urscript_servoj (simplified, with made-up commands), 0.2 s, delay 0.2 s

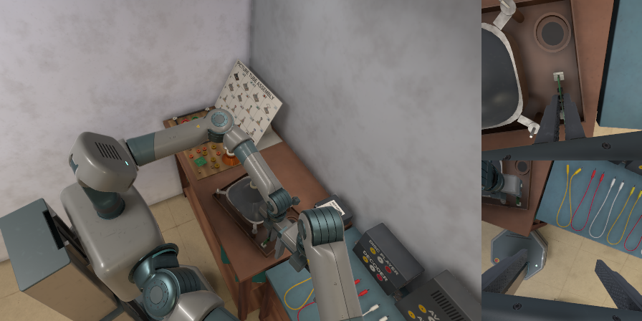R joints 124 76 -81 129 -55 115 -118, 348 -400 379, 0 0 -100, 0 -100 0, 128. L joints 95 -9 -109 87 96 -71 95, 500 -181 53, 0 0 -100, 1 -100 0, 9. Torso joints 632. Base. Camera 54 -508 1144, 42 50 -76, 78 -63 2
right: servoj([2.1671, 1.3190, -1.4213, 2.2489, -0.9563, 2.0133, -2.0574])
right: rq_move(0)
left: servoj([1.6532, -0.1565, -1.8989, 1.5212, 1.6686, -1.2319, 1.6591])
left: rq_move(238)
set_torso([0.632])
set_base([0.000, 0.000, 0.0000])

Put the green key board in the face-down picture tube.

left: servoj([1.6371, -0.1588, -1.9093, 1.5157, 1.6547, -1.2225, 1.6601])
left: rq_move(243)
set_base([0.000, 0.000, -0.0001])
